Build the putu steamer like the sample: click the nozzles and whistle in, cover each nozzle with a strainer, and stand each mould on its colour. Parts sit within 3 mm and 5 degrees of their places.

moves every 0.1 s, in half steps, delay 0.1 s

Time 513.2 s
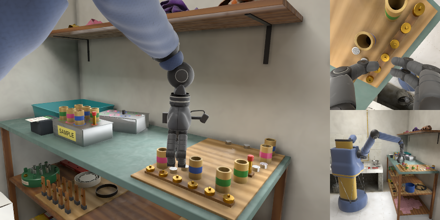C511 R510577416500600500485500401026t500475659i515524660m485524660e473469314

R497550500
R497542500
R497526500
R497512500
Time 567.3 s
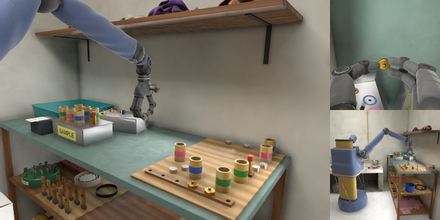C511 R473567533502600502444503417017t500477660i515517660m485518661e407452427

R415494576503492500500t500517489i500489494m500485492e488532539
R415496574501492501500e488536542
R413492574501492501500e485536545
R413492574503492500500e484538544
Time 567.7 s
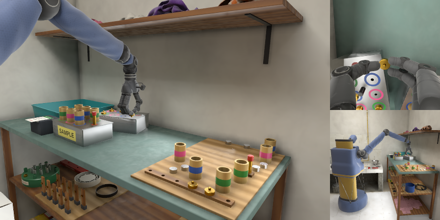C511 R455567550502600502449503414017t500477660i515517660m485518661e403456434

R414494572503492500500e482542545
R415494568503494500500e482546548
R421496562501494501500e481546546
R438500549501494501500e487544541
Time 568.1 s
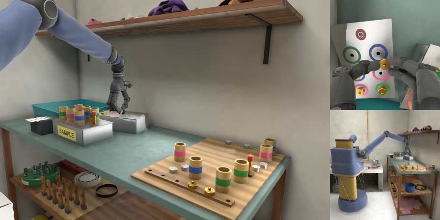C511 R437566565502600503453503412017t500477660i515517660m485518661e397462442

R460502530e494534531
R480500511e501524518
Re504516513
hold
